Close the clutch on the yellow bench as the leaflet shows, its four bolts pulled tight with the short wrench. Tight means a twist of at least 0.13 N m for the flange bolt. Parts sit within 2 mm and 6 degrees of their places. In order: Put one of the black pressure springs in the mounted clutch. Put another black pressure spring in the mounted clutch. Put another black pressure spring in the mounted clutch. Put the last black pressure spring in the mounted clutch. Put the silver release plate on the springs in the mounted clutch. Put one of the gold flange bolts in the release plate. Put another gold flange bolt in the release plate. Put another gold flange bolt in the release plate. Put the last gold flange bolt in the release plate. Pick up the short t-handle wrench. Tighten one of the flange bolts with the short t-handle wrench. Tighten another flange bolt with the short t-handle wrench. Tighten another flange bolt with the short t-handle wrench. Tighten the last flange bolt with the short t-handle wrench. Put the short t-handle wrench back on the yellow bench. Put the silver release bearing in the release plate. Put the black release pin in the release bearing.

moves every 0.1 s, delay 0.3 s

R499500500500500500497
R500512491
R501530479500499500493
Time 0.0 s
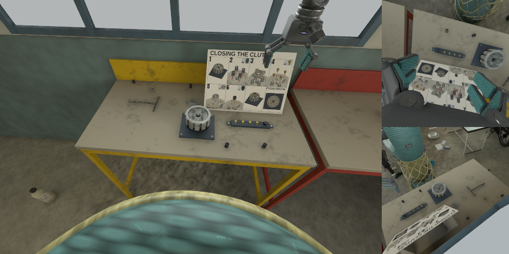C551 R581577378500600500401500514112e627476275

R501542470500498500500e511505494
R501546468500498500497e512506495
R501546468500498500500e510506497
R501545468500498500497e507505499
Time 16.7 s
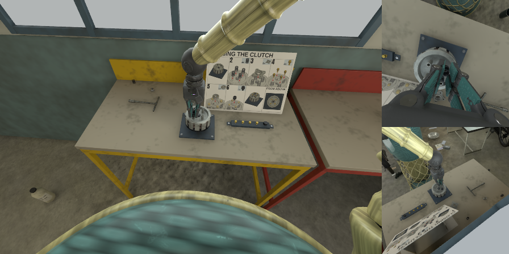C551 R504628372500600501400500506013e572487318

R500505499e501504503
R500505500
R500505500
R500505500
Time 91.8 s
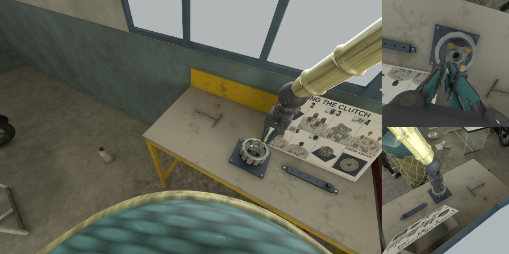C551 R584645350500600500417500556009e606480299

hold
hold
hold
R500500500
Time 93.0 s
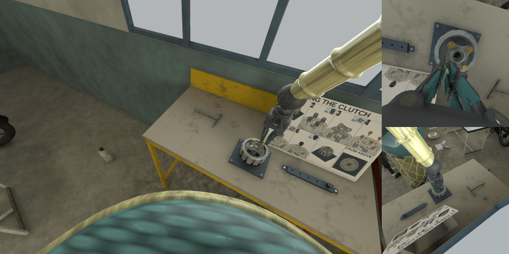C551 R584647351500600500417499556009e605482301

R500504500
R500505499
R500505499
R500500500
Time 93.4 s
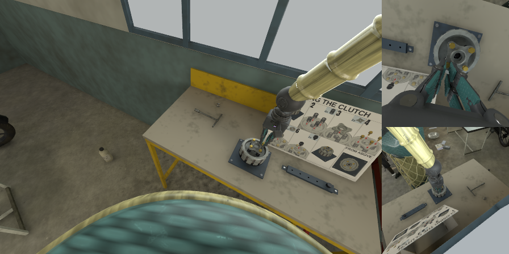C551 R584649351500600500417499556009e604483303

hold
hold
hold
hold
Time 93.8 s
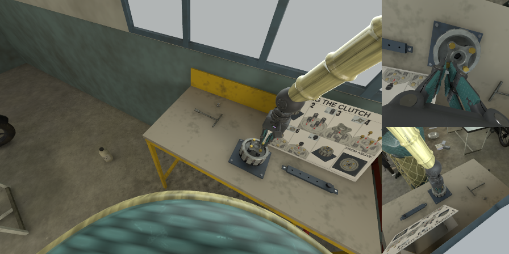C551 R584650351499600500417499556009e604483304

hold
R501500499500507499500
R501500498500515499500
R502500498499518500500
R501500497499519500500
R501500497500519500500
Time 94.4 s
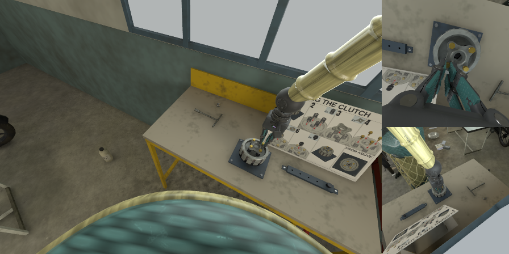C551 R584650351500600500419500559009e603483304

R501500497500518499500
R501500497500518499500
R501500497500518500500
R500500497500518500500e493498501
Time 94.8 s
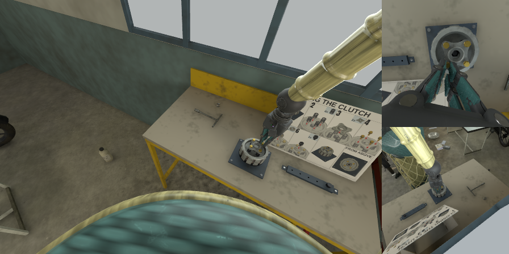C551 R585650350499600500439499579009e598481305

R500500497499517500511
R500500497499511500500
hold
hold
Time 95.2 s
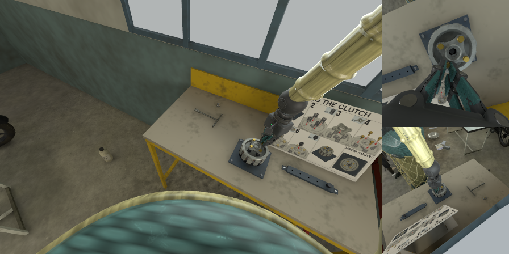C551 R586650349500600501463499593009e594480305

R500497500
R499487501
R499478500500496500500
R499483499500477500500
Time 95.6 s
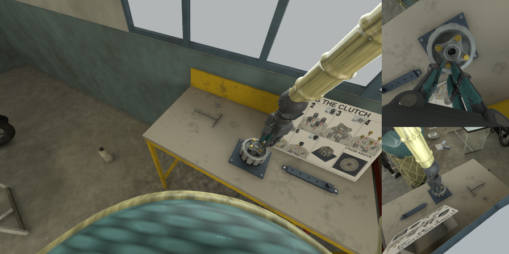C551 R586650348500600500472500596020e593480306

R500494499500456500500
R501500501500447500500e537509490
R501501502500445500500
R500500500500445500500e543515489
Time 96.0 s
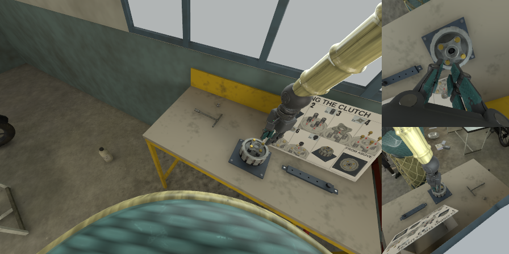C551 R586643348500600500458500591020e596476300

R500499499500445500500
R500500500500445500500e543519488
R500500501500445500500
R500500501500446500500e540522489
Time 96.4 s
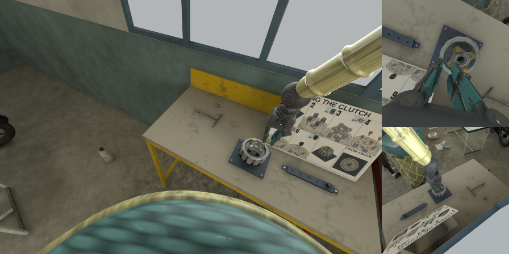C551 R586643348500600500405500532020e613481295

R499500500500445500500
R499500499500445500500e533524490
R498499502500447500511
R492497511500461500500
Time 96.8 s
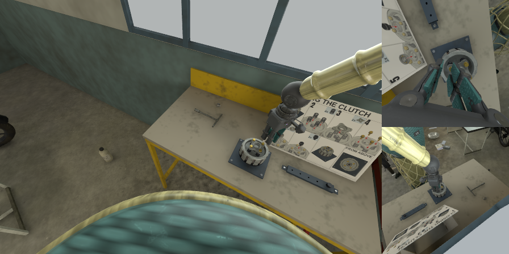C551 R586643348500600500413500451020e631490291

R484496521500476500515
R478499527500482500500e494512521
R476505529500482500505
R478508529500481500500
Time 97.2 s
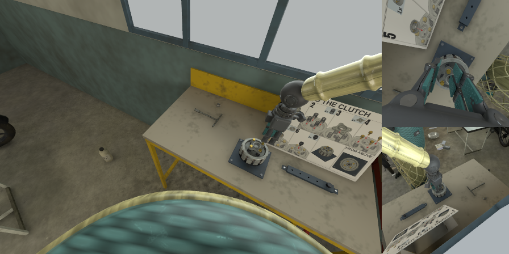C551 R584643350500600500469500405032e640498289

R478508529500481501505
R477507529501481501500
R477507528501482500506e489517525
R477508528501482500500
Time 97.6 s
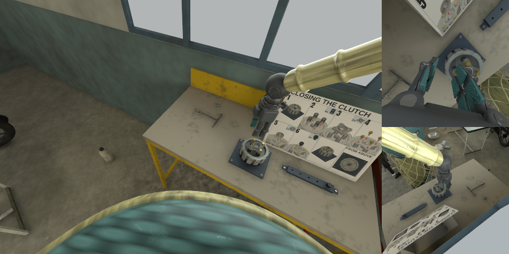C551 R575644362501600499497499400043e636504300

R478508529500481500505
R478508529500481500500
R477507529501481500506
R477508529501481500500e487520521
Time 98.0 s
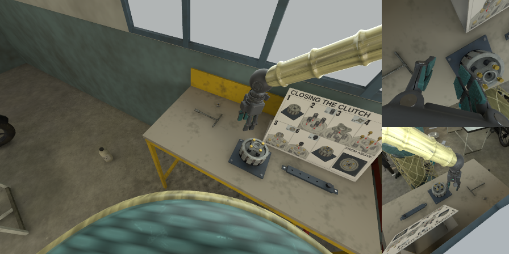C551 R565648375500600500525500403054e631512311

R478508529501481500505
R478508529500482501500
R478507529500482501506
R477508529501481500500
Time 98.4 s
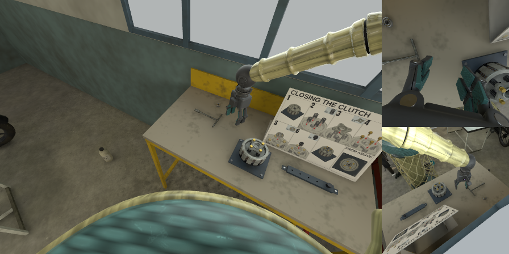C551 R556651386501600500549499413066e624520322

R478509527501481500500e482521519
R483516520501486500500e487523516
R491521513501491500500
R495517506
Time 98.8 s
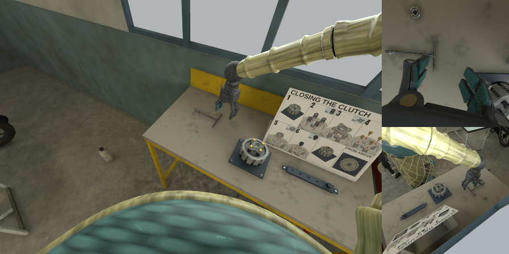C551 R545654400500600499574500433078e616528330

R498508503501499500503
R499502501500500500503
R499500500500500500500
hold
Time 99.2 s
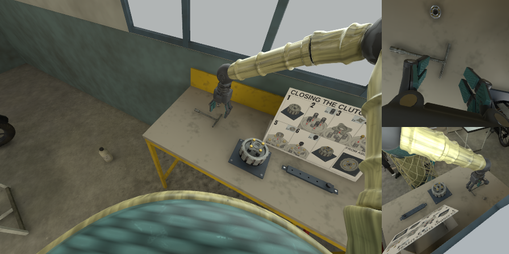C551 R539662406500600500584500445078e610537336

hold
hold
hold
R500513499500499500460
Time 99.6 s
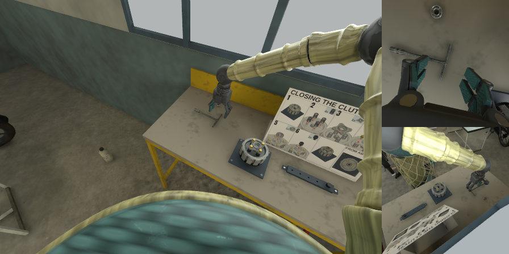C551 R539662407500600500584500446081e610537336

R500525498500499500460
R500528499500499500460
R500521500501499500460e500514504
R499515499501499500479e500511503
R500510499
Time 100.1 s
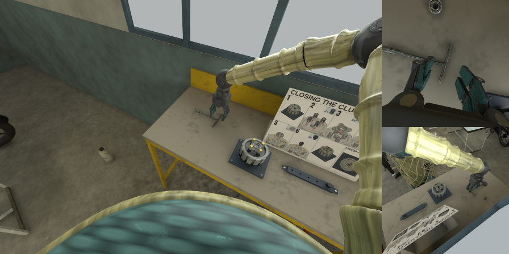C551 R539669406500600500584500446047e609540338

hold
hold
R499500499
hold
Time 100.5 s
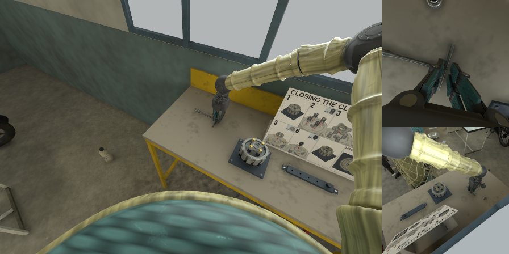C551 R539675406500600501585500447017e608545339

hold
hold
R500500500
R500501501499500500500
R500503501
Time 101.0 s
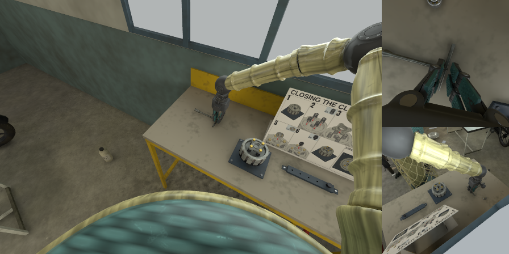C551 R539676406500600501585500447017e608545339

R499505500
R500506500
R500506500
R500505500
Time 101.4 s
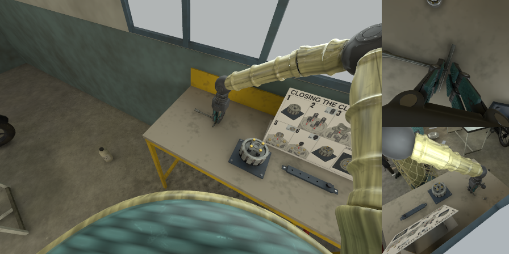C551 R539677406500600500585500447017e608546340

R500505500
R500500500
hold
hold
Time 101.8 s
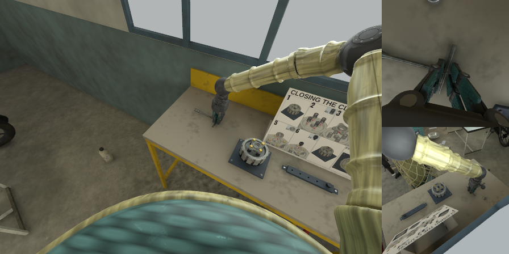C551 R539678407500600500585500447017e608547340

hold
hold
hold
R499500500500500500483
hold
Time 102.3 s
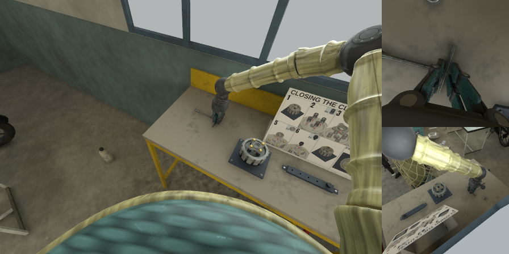C551 R539678406500600500585500447017e608547340

hold
hold
hold
hold
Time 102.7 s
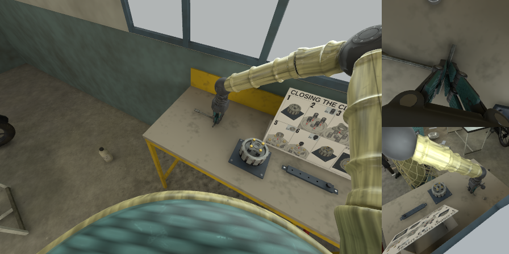C551 R539678406500600500585500447008e607547340

R499491500498504498500
R498483500496507495500
R497478500494511493500
R495477498493513491500
R495477498492514491500e477490506
R494479498491515491500e478495506
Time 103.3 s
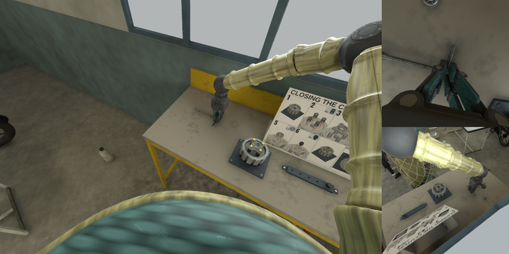C551 R538675406503600497582495443008e605544341

R493481498491515492500
R492482497491514492500
R491483496490514493500
R490483495489514493500
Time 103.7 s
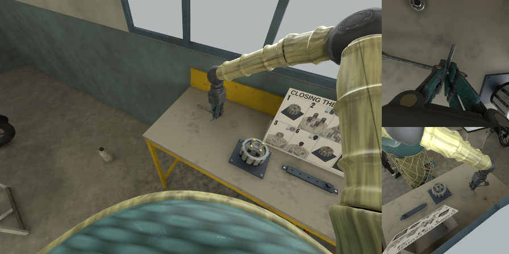C551 R537666406514597483566478429008e595540343

R490484495489515494500
R490485495489515495500
R490486494489514495500
R489486494488514495500
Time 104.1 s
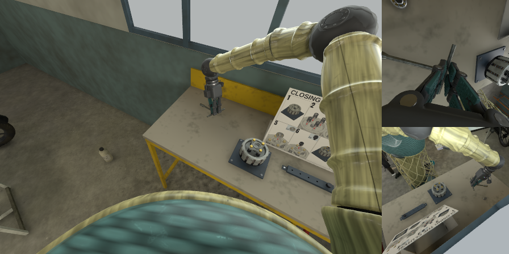C551 R533658404520591465547460421008e586540345

R489486494488514496500e493515505
R489487493488515498500e497516505
R489489493488515498500
R488488493488514498500
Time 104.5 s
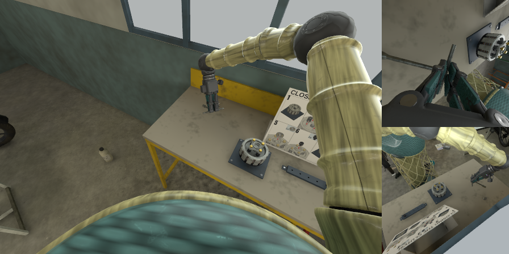C551 R529653402518584448528445421008e579544348

R488489493488514499500
R489491493488515500500
R490492493487515501500
R490492493487515502500
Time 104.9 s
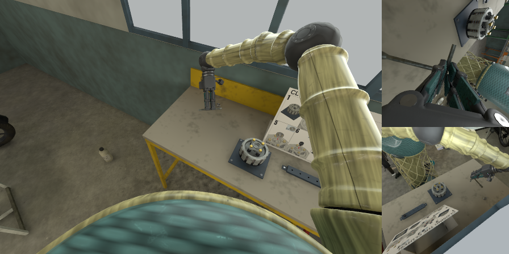C551 R523646398506570429506429430008e577549349

R490492493488514502500
R490493493488514503500
R491495492488515504500
R492495493488515504500
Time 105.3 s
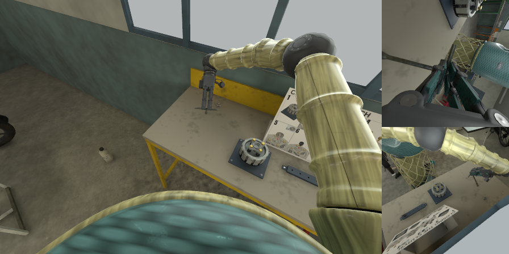C551 R519643395488555417493417445008e579556350

R492496494489515505500
R493498495489515505500
R494498494489515506500
R495498495489515507500
